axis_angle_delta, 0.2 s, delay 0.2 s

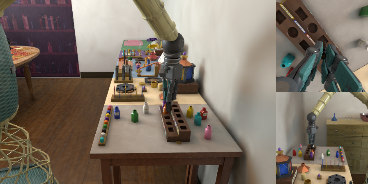R 818 -193 132, 0 0 -100, -31 95 0, 10. Camera 430 -912 494, 29 87 -39, 95 -32 0

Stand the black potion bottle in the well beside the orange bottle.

position: -0.4 -0.1 -2.3; rotation: 0.01 0.02 1.00 23.1; gripper: 0.0
